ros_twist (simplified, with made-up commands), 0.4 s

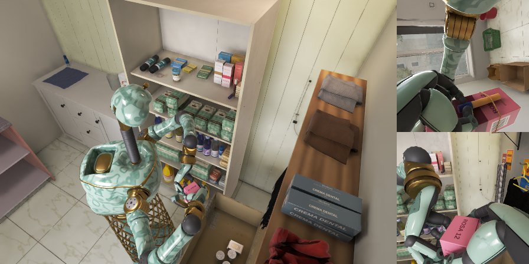R 293 -171 1313, -43 62 -65, 82 57 0, 44, tips 12 11 105, 17 67 105, 3 68 106. L 283 -164 1281, 41 -56 -72, 82 58 2, 1, tips 17 -28 90, 16 -46 92, 5 -38 52. Camera 299 -619 2098, 3 69 -72, 100 -4 1

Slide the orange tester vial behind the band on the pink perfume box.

right_twist: {linear: {x: 0.001, y: 0.000, z: 0.000}, angular: {x: 0.00, y: 0.00, z: 0.00}}
right_gripper: {position: 0.029}
right_thumb: {thumb_x: 0.000, thumb_y: 0.000, thumb_z: 0.000}
right_index: {index_x: 0.000, index_y: 0.000, index_z: 0.000}
right_middle: {middle_x: 0.000, middle_y: 0.000, middle_z: 0.000}
left_twist: {linear: {x: 0.001, y: 0.001, z: -0.018}, angular: {x: 0.00, y: -0.02, z: 0.00}}
left_gripper: {position: 0.000}
left_thumb: {thumb_x: -0.003, thumb_y: 0.001, thumb_z: -0.001}
left_index: {index_x: 0.000, index_y: 0.000, index_z: 0.000}
left_middle: {middle_x: 0.000, middle_y: 0.000, middle_z: 0.000}
